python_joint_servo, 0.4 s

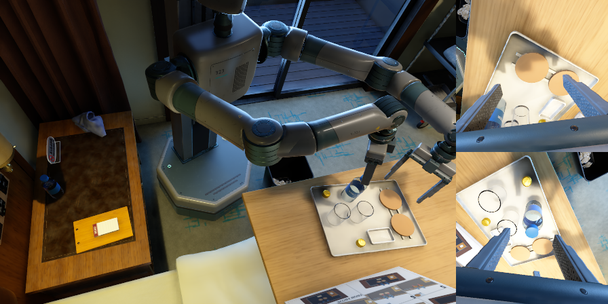R joints 103 -5 -85 67 90 -88 43, 674 173 972, 23 13 -97, -50 87 0, 82. L joints 92 35 -81 54 98 -91 -60, 784 314 881, 5 -26 -96, 98 17 0, 116. Torso joints 555. Base. Camera 763 -543 1769, -41 38 -83, 58 81 9
right.servo_j([1.796, -0.086, -1.477, 1.167, 1.564, -1.531, 0.742])
right.gripper.move(0.082)
left.servo_j([1.597, 0.605, -1.406, 0.942, 1.711, -1.592, -1.045])
left.gripper.move(0.116)
torso.move(0.555)
base.move(0.000, 0.000, 0.000)

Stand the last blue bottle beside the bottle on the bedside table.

right.servo_j([1.786, -0.087, -1.481, 1.169, 1.557, -1.525, 0.743])
right.gripper.move(0.079)
left.servo_j([1.590, 0.605, -1.405, 0.944, 1.709, -1.587, -1.044])
left.gripper.move(0.111)
